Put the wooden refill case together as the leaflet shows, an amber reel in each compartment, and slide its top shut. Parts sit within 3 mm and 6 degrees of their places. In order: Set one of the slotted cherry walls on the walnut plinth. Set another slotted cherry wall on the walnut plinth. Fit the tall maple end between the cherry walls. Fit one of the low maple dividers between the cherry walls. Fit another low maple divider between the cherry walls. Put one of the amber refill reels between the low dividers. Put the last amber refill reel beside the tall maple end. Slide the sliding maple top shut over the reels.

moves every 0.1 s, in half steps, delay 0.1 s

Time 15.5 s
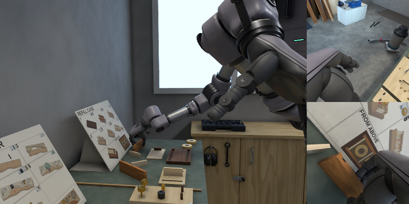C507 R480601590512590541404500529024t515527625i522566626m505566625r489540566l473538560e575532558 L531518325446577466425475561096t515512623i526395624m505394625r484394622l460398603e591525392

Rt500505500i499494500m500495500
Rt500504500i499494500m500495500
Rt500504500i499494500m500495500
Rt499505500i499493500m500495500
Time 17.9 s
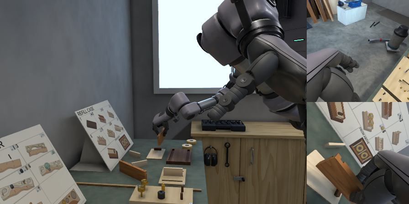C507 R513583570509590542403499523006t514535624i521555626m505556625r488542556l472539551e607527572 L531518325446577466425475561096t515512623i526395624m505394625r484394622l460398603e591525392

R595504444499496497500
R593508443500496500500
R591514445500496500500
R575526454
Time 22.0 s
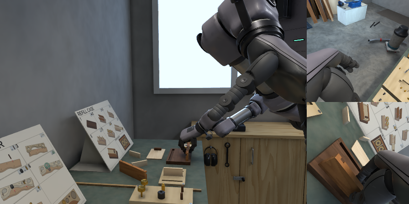C507 R541600552502591541402494519009t514533625i521556627m505557625r488543556l472540551e638530549 L531518325446577466425475561096t515512623i526395624m505394625r484394622l460398603e592525392

Rt500500499i500501500m500501500
Ri500501500m500501500
Rt500496500i501506500m500505500
Rt501493500i501510499m500508500r500498504l500499504
Rt501494500i501508499r500499505l501497505
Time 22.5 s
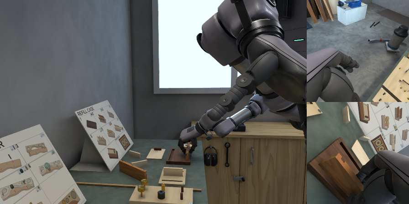C507 R541600552502591541402494519018t514529624i522562626m505562625r488543557l472540552e638530549 L531518325446577466425475561096t515512623i526395624m505394625r484394622l460398603e591525392

Rt501499500i500504499m500503500r500499505l501498506
Rt500502500r500499505l500499504
Ri500499500r500499505l500500503
Rr500499504l500500502
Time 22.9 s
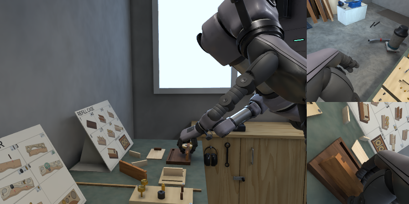C507 R541600552502591541402494519022t515528624i522566625m505565625r489541564l473538558e638530549 L531518325446577466425475561096t515512623i526395624m505394625r484394622l460398603e591525392

hold
Rl500500501
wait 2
R500484500t500497500i500503500m500503500
R500466500t500496500i500504500m500504500
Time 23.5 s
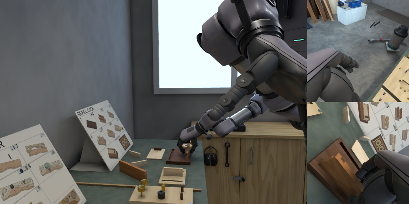C507 R541599552502591541402494519022t515528624i522565626m505565625r489540566l473538559e638529549 L531518325446577466425475561096t515512623i526395624m505394625r484394622l460398603e591525392

R497446497500496500500
R488438490500492500500i500502500
R464442474501486498500
R440458456501478498500
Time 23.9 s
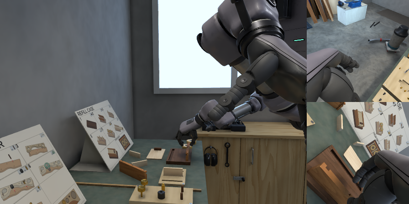C507 R538588550501591541401494514029t515525624i522569626m505569625r489540566l473538559e639529551 L531518325446577466425475561096t515512623i526395624m505394625r484394622l460398603e591525392

R420472441501472498500
R417484438501468498500
R419492439501466498500
R415496438501464498500
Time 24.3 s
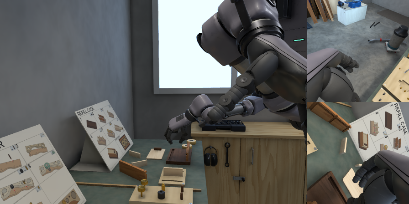C507 R522583538493591541400496492029t515525624i522569626m505569625r489540566l473538559e627537541 L531518325446577466425475561096t515512623i526395624m505394625r484394622l460398603e591525392

R419500439501464498500
R417500438501462498500
R420500441501464498500
R418500441500464500500
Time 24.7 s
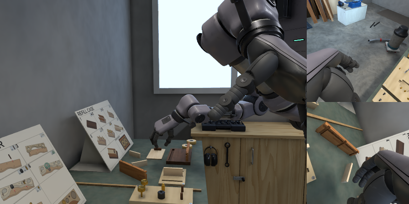C507 R504584525484591539406498467029t515525624i522569626m505569625r489540566l473538559e612542533 L531518325446577466425475561096t515512623i526395624m505394625r484394622l460398603e591525392

R418500441500464500500
R419502439501464498500
R420504441503468499500
R425506445502472501500
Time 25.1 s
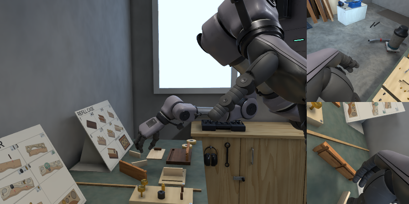C507 R489584514477591535415499447029t515525624i522569626m505569625r489540566l473538559e600543528 L531518325446577466425475561096t515512623i526395624m505394625r484394622l460398603e591525392

R435512452500478500500
R451516464500484500500
R467520477500488500500
R481520486500492500500
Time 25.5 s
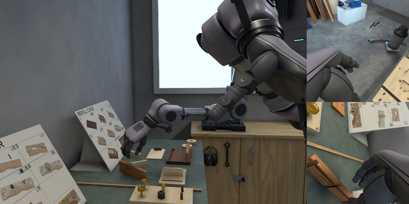C507 R476587504472590533424500434029t515525624i522569626m505569625r489540566l473538559e586542520 L531518325446577466425475561096t515512623i526395624m505394625r484394622l460398603e591525392

R493514496
R499506497
hold
hold
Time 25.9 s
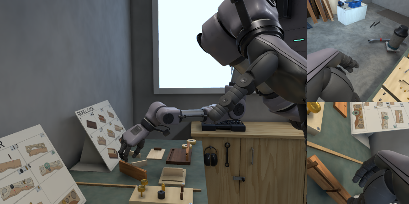C507 R475589504472590532425500433029t515525624i522569626m505569625r489540566l473538559e584542520 L531518325446577466425475561096t515512623i526395624m505394625r484394622l460398603e591525392

R500514500500498500500
R502530501
R501540503
R502540501499500502500
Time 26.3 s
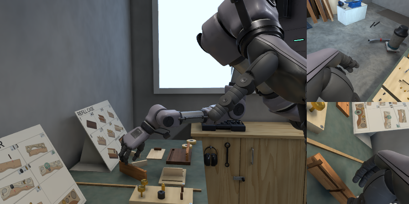C507 R475594504471590532426500433029t515525624i522569626m505569625r489540566l473538559e584542520 L531518325446577466425475561096t515512623i526395624m505394625r484394622l460398603e591525392

R500534500
R502526501
R500520500
R500518500
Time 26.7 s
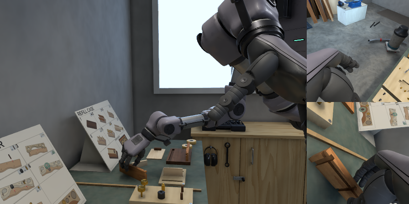C507 R475600504471590532426500433029t515525624i522569626m505569625r489540566l473538559e584542520 L531518325446577466425475561096t515512623i526395624m505394625r484394622l460398603e591525392

hold
R500504500
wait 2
Rt500504500i500496500m500496500
Rt500506500i499494500m500495500
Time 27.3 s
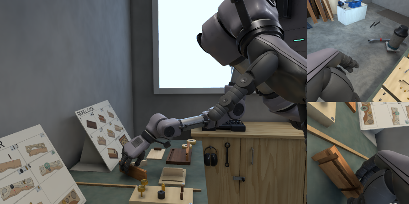C507 R475601504471590532426499433028t515525624i522569626m505568625r489540566l473538559e584542520 L531518325446577466425475561096t515512623i526395624m505394625r484394622l460398603e591525392

Rm500495500
Rt500505500i499494500m500495500
Rt500504500i499494500m500495500
Rt500504500i499494500m500495500
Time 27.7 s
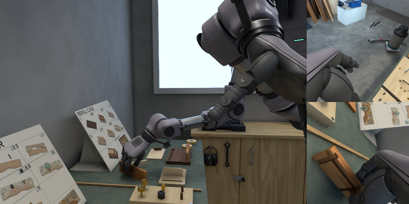C507 R475601504471590532426499433015t515532624i522561626m505562625r489540566l473538559e584542520 L531518325446577466425475561096t515512623i526395624m505394625r484394622l460398603e591525392

Rt500504500i499493500m500495500
Rt500504500i499493500m500495500
Rt500500499i500499499m500494500
Rt501507498i500494498m500497499
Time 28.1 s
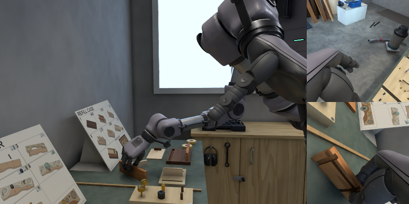C507 R475601504471590532426499433009t515532625i521556627m505557626r489540566l473538559e584542520 L531518325446577466425475561096t515512623i526395624m505394625r484394622l460398603e591525392

Rt502520493i499489496m500493496r500500498l500500498
Rt504531487i499484494m500489493r500500497
R500492500500502500500t504533485i499483492m500487492l500500497
R502474501500504500500i499482492m500486492r500500497
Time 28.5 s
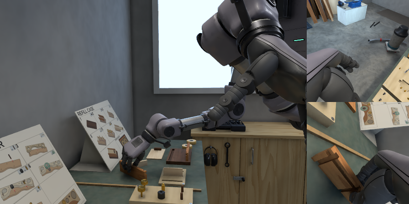C507 R475601504471590532426500433006t514535624i521556626m505556625r489541563l473538557e584542520 L531518325446577466425475561096t515512623i526395624m505394625r484394622l460398603e591525392

R506454508500510500500r500500497l500500498
R515438519500516500500t505531486l500500498
R530438537500522500500r500500497l500500498
R547446557501528498500
